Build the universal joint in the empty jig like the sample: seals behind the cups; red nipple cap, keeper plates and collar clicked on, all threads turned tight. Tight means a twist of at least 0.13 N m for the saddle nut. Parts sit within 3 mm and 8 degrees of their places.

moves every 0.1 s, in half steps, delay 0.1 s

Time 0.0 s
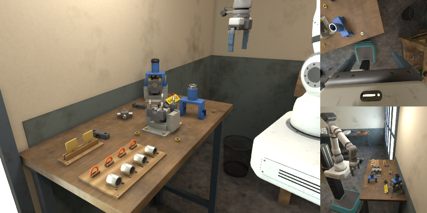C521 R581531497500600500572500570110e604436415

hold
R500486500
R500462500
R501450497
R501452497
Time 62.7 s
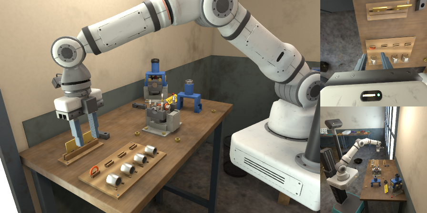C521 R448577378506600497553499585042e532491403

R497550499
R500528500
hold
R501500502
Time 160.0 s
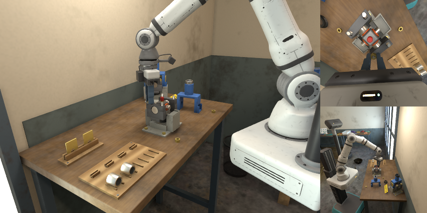C521 R487573447500600500534500406016e563462432

hold
hold
hold
R502498499
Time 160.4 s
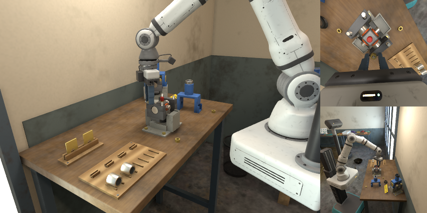C521 R487573447500600500533500406026e563462432

hold
hold
hold
hold
R500496500
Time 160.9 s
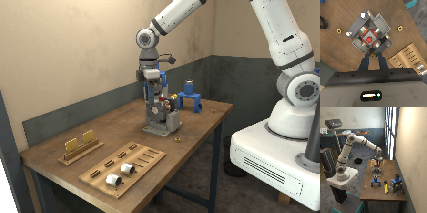C521 R487573447500600500532500405026e563462432

R500476500
R502456499500496500505
R512454489500474500500
R522466478500448500500
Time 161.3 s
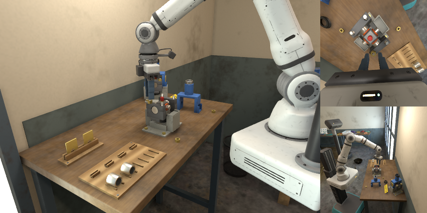C521 R488565446500600500540500408030e567460431

R530484471500426500500
R534500467500412500500
R537506465500406500500
R539506464500404500500
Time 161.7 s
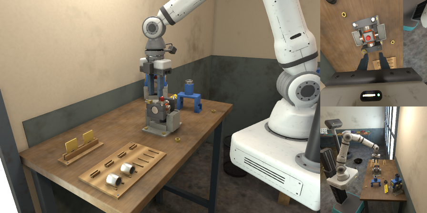C521 R495564440499600500586500449031e574457428

R539506464500404500500
R536508463501404497500
R534512467501404497500
R531514470500404500500
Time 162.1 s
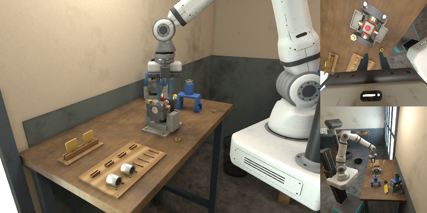C521 R502565433500600500600500509031e579455426

R529518474500406500500
R526524476499412498500
R521538476499438498500
R520552479500468500500
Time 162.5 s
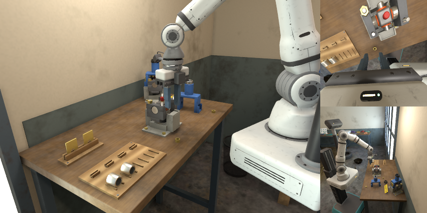C521 R508570427500600500573500569031e582454424

R516568484500488500500
R507574492
R501566497
R502550499
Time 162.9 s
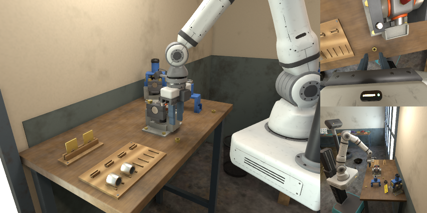C521 R511586424500600500566500575031e572458423

R502526499
R500508500
hold
hold
hold
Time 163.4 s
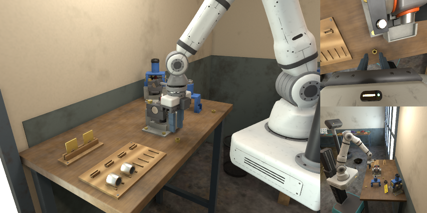C521 R511590424500600500566500575031e569459423

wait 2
R504518500
R507536500500502500500
R504544500
R502542499
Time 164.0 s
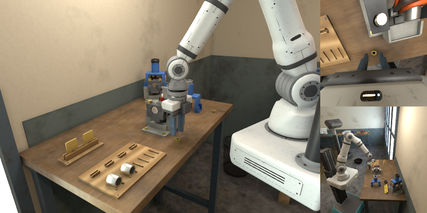C521 R512596424500600500567500574031e565461423

R502534499
R502522499
R500510500
hold
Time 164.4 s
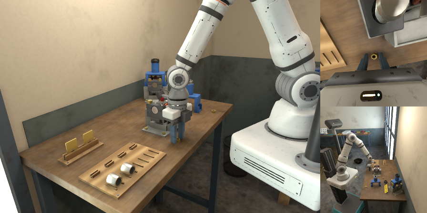C521 R512601424500600500567500574031e561463423

hold
R501500502500500500468
hold
hold
hold
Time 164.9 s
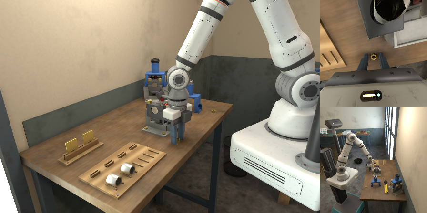C521 R512601424500600500567500574023e561463424

hold
hold
hold
hold
R500476500
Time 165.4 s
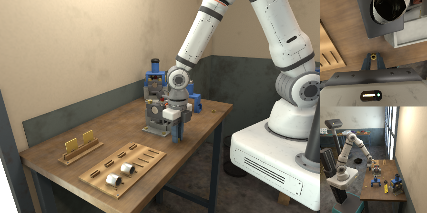C521 R512601424500600500567500574016e561463424

R500446500
R502416499
R498400501500498500500
R492402509500486500500
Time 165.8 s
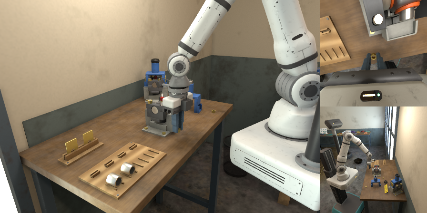C521 R512588424500600500567500574016e569459423

R488420516500470500500
R488448516500442500500
R489472513502416499500
R490484510502404499500
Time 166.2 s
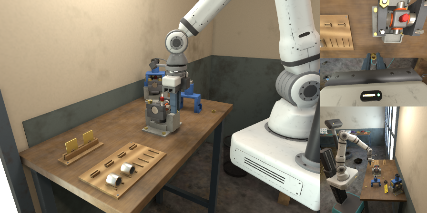C521 R510573427499600500539500592016e581454424

R490486510499402498500
R491486512499404498500
R491486512500404500500
R489486513501402502500
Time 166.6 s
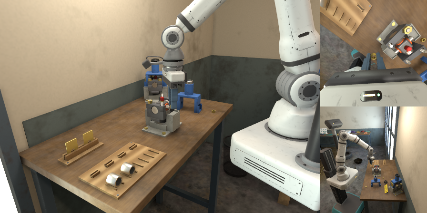C521 R508570429500600500469500595016e581454425

R487486514501402502500
R487488514500402500500
R487490514502402499500
R487490517502404499500
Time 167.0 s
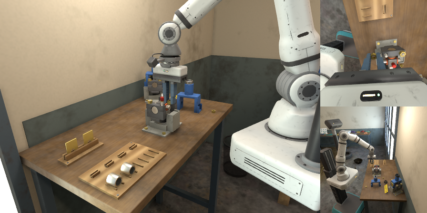C521 R505567432500600500413500549016e581454425

R487488517500404500500
R486486515500402500500
R487488514500402500500
R487488514500402500500
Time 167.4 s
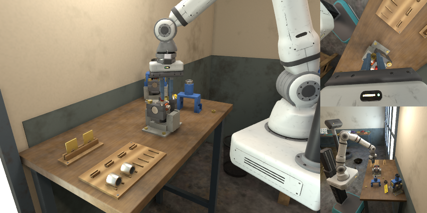C521 R502565436500600500402500479016e579455426

R488490516500404500500
R489494513500406500500
R490500510500414500500
R493514508500444500500
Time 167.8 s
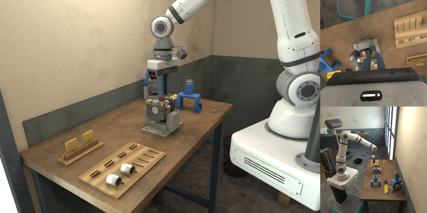C521 R499563439500600500439500420016e578455427

R495524507500474500500
R498518504
R498506501500498500500
R500500500
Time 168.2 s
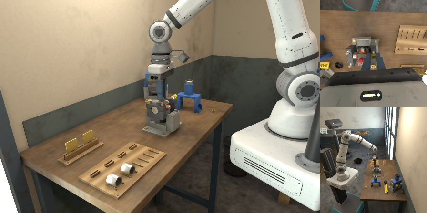C521 R498567440500600500456500410016e575457428

hold
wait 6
R500502500
R500506500
R500510500
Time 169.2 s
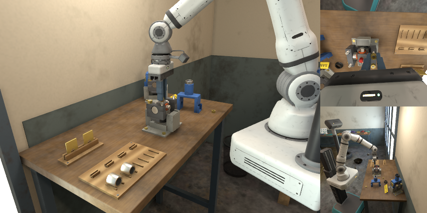C521 R498568440500600500456500410016e575457428

R502510499
R502508499
R500508500
R500510500
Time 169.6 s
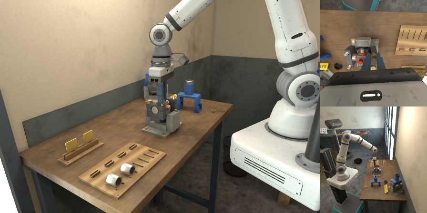C521 R499569440500600500456500410016e574457428

R500510500
R500506500
hold
hold
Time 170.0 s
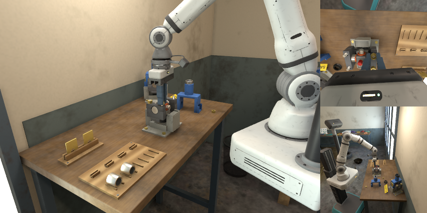C521 R499571440500600500456500410016e573457429

hold
R500502500500548500500
R500502500500598500500
R500502500500616500500
R500502500500616500500
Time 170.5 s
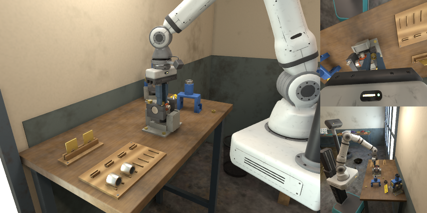C521 R498571440500600500414500448016e573457429

R500502500500616500500
R500502500500618500500
R500502500500618500500
R500502500500616500500
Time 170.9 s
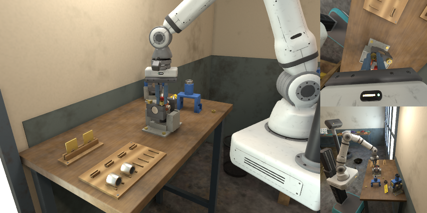C521 R498571440500600500405500532016e573457429

R500502500500616500500
R500502500500618500500
R500502500500618500500
R502502499500618500500
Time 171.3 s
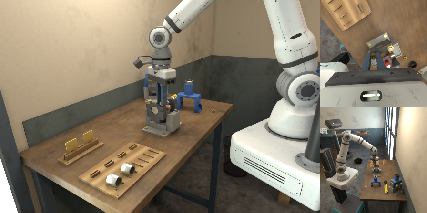C521 R498571440500600500453500588016e573457429

R502502499500618500500
R502502499500616500500
R502502499500616500500
R502502499500618500500
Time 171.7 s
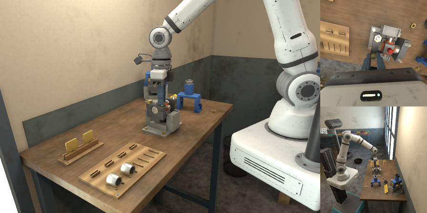C521 R498571440500600500547500588016e573457429

R502502499500618500500
R502502499500616500500
R502502499500616500500
R502502499500618500500
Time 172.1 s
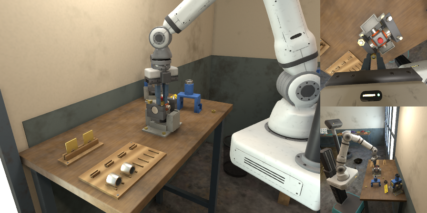C521 R498571440500600500595500531016e573457429

R501502497500618500500
R501502497500616500500
R501502497500616500500
R501502497500618500500
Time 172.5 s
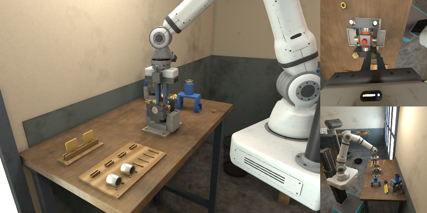C521 R498571440500600500585500448016e573458429

R501502497500618500500
R499502498500608500500
R499502498500568500500
R499502498500526500500
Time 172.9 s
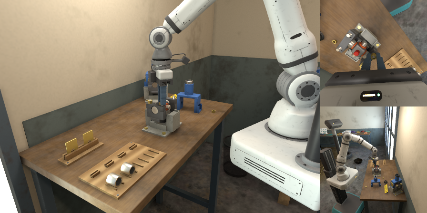C521 R499571440500600500521500402016e573458429

hold
hold
R500500500
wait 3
R500500500500500500510
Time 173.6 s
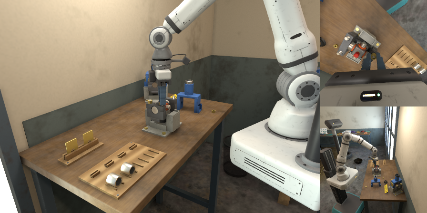C521 R499571440500600500516500401016e573458429

R500500500500500500508
hold
hold
R500500500500496500500
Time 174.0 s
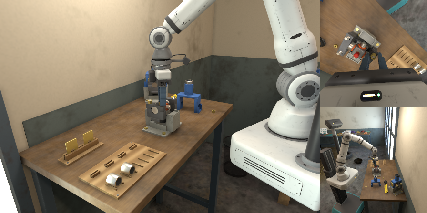C521 R499571440500600500516500401024e573458429

R499500498500460500500
R499500498500414500500
R500500500500390500500
R500500500500384500500
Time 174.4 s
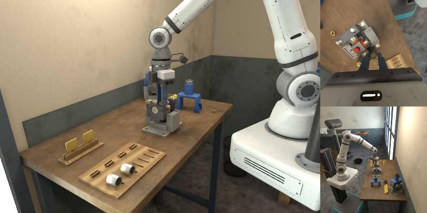C521 R498572440500600500555500417024e572458429

R500500500500384500500
R500500500499384498500
R500500500499384498500
R500500500498384501500
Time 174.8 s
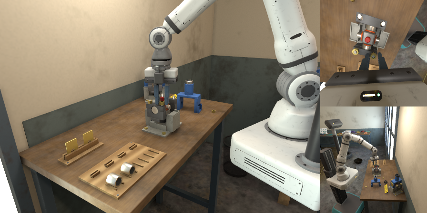C521 R498572440501600500599499488024e572458429

R500500500498382501500
R500498500500382500500
R500500500500384500500
R500500500500384500500
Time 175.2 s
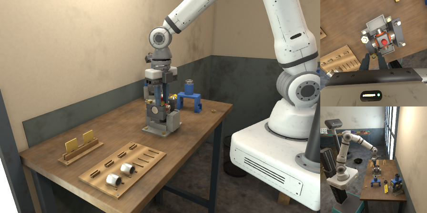C521 R498572440500600500565500576024e572458429

R501500502500384500500
R500500500500384500500
R502500499500384500500
R502500499500382500500
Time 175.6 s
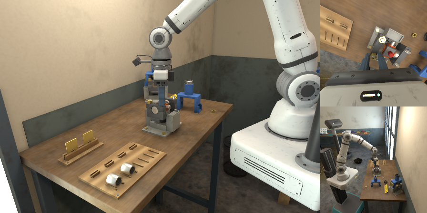C521 R498572440500600499495501600024e572458429

R500498500500382500500
R500500500500384500500
R500500500500384500500
R500500500500384500500
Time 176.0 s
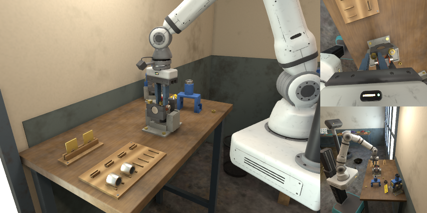C521 R498572440500600499420501560024e573458429

R500500500500384500500
R500500500500382500500
R500498500500382500500
R500498500500386500476
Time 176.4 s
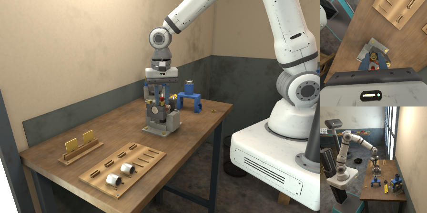C521 R498572440500600500403500477024e572458429

R500500500500424500500
R500500500500470500500
R500500500500494500500
R500500500500502500500
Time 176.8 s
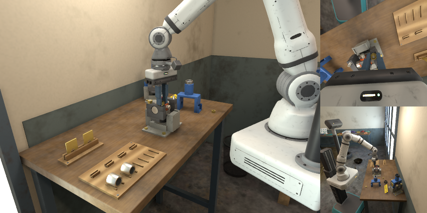C521 R498572440501600500423500436016e572458429

R500500500500536500500
R500500500500580500500
R500500500500604500500
R500500500500608500500
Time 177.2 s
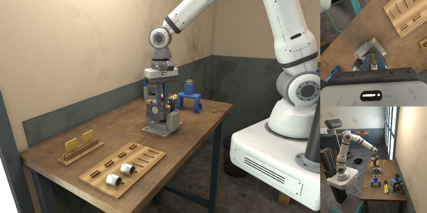C521 R498572440500600500402500480016e572458429

R500500500500608500500
R500500500500608500500
R500500500500608500500
R500500500502608499500
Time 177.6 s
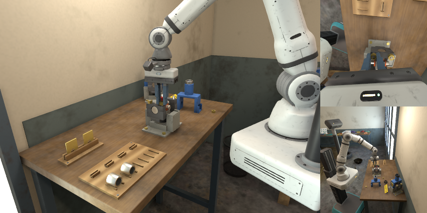C521 R498572440500600499413501548016e572458429

R502500499502608499500
R502500499500608500500
R502500499500610500500
R502500499500610500500
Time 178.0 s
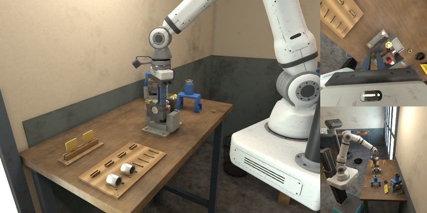C521 R498572440500600500475500597016e572458429

R502500499500608500500
R502500499500608500500
R502500499500608500500
R502500499500608500500
